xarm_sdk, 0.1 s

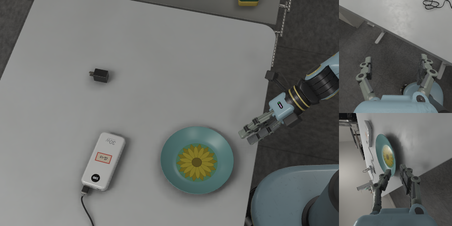R 261 -234 55, 80 -12 -59, -58 9 -81, 24. L 479 246 144, 65 -16 -74, -28 -96 -4, 104. Camera 744 179 1331, -25 -39 -89, -85 53 0
right.set_servo_cartesian([261.1, -233.6, 55.4, -126.2, -0.1, -98.6])
right.set_gripper_position(197)
left.set_servo_cartesian([479.5, 246.5, 144.2, -177.1, -42.3, -18.2])
left.set_gripper_position(850)

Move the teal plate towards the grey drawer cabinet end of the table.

right.set_servo_cartesian([273.0, -236.0, 42.1, -126.2, -0.1, -98.6])
